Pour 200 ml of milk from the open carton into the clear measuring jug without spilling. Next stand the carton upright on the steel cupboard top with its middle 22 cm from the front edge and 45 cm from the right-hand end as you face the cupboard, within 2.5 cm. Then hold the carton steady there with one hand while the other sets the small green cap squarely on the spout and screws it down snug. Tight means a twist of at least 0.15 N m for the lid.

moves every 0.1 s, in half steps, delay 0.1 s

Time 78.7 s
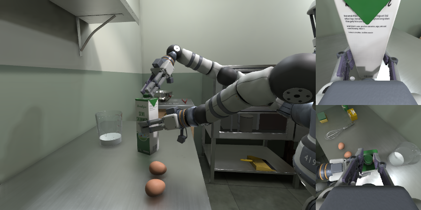C510 R490515412448568449430500571026e581503447 L492550410420529552554500584066e564504325

R501502496500568500500
R501502496500572500500
R501502496500572500500
R501502498498568499500e507454450
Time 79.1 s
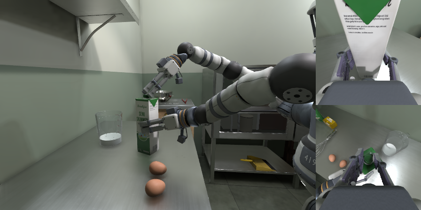C510 R490515412431568476467499594026e589495452 L492550410420529552554500584066e564504325

R499502497498562499500
R498502499500552500500
R498502499500532500500
hold
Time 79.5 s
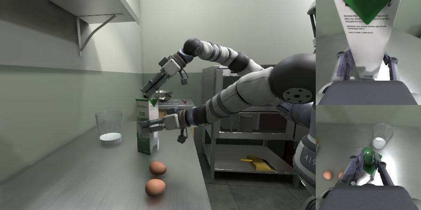C510 R491516411427568506508500600026e590487441 L492550410419529552554500584066e564504325

hold
hold
R500502500500510500500
R498502499500520500500
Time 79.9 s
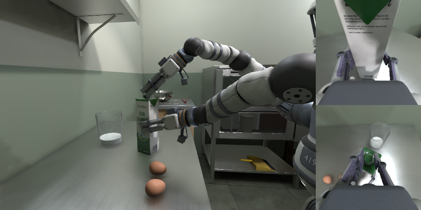C510 R490516411427568510514500599026e590486439 L492550410420529552554500584066e564504325

R498502499498530499500
R498502499498532499500
R498502499500536500500
R498502499500538500500
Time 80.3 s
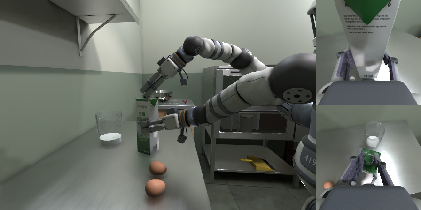C510 R490516411430568522530500595026e589485432 L492550410420529552554501584066e564504325

R498502499500540500500
R498502499500540500500
R498502499500540500500
R499502497500536500500
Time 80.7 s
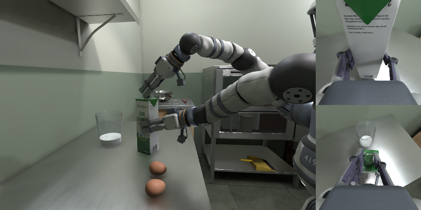C510 R490516411438568540554500584026e585487419 L492550410420529552555501584066e564504325

R498502499500532500500
R498502499500528500500
hold
R500502500500508500500
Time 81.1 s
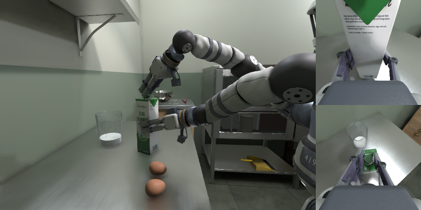C510 R490516410448568552571500571026e579496405 L492550410420529552555500584066e564504325

L499502502
hold
hold
R502502501499502502522 L500502500500498500533
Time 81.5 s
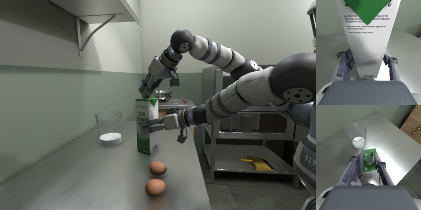C510 R490516410450568553573500569026e578499403 L492550410420529552555500584066e564504325

hold
hold
hold
hold
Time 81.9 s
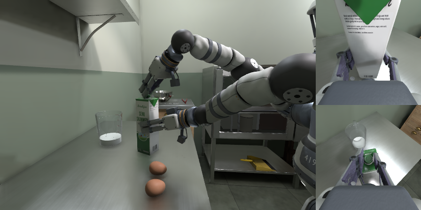C510 R490516410449568553573500569026e579497404 L492550410420529552555500584072e564504324

hold
hold
hold
R506496496 L508500496500500500503
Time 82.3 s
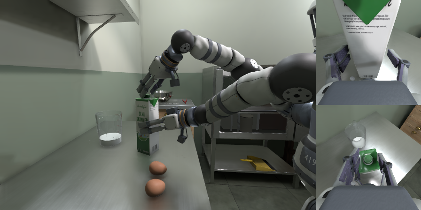C510 R490516410450568553573500568048e579498404 L492550410420529552554500584100e564504325

R522484486 L524498487
R541470480 L539494473500500500506
R556460479e534444525 L551492465
R559460483 L555492464
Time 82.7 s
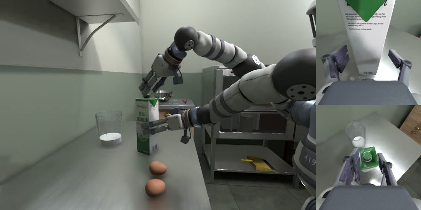C510 R494513408450568554573500568048e581493405 L496550407420529552554500584106e564502322

R558460486 L552494465501500498503e512470466
R551464488 L547496470501500498504e512474472
R544470490 L539496473e511478474
R529480495 L527496484
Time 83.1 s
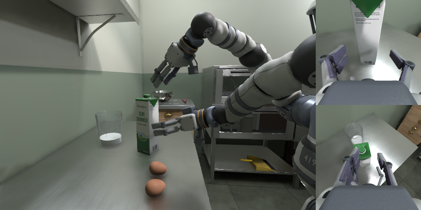C510 R505505405449568554573501568048e589483410 L506548400420529552554500584110e566496315

R513490498 L512498491
hold
hold
hold
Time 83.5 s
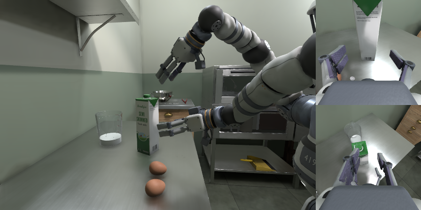C510 R509502404450568553573500568048e592481410 L510548398420529552554500584109e567494313

hold
hold
hold
hold
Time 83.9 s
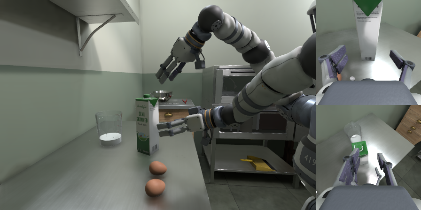C510 R509502404450568553573500568048e592481410 L509548398420529552554500584110e567494313

hold
hold
hold
hold
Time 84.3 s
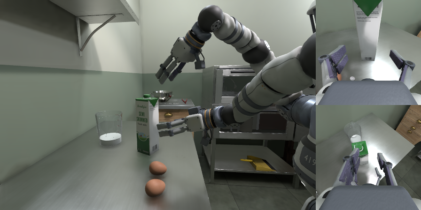C510 R509502404450568553573500568048e592481410 L509548398420529552554500584110e567494313

hold
hold
hold
hold
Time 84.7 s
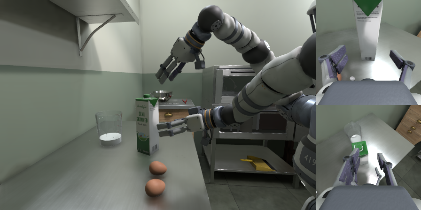C510 R509502404450568553573500568048e592481410 L509548398420529552554500584110e567494313

hold
hold
hold
hold
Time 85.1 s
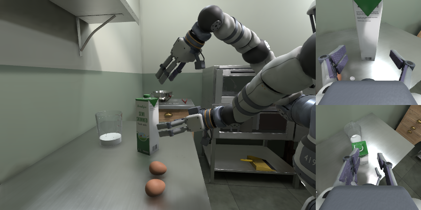C510 R509502404450568553573500568048e592481410 L509548398420529552554500584110e567494313

done
